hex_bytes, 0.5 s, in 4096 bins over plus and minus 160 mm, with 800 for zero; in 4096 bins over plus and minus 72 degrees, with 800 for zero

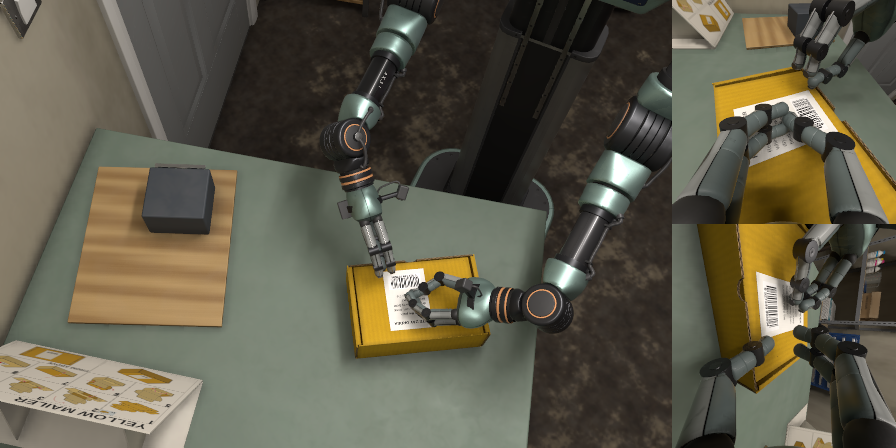R 97 1169 494, 30 55 -78, 7 -83 -56, 20, tips 0 -19 145, 12 18 146, -12 18 147. L 156 1182 436, -83 49 26, 30 1 95, 0, tips 0 7 144, 12 -3 146, -12 -1 144. Base. Camera 1278, 1 90 44, 100 -1 0

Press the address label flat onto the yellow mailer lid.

61C8A48599DB7CA752D69800800800800800800800800800800800800800800800FFF800800800800800800800800800800800800
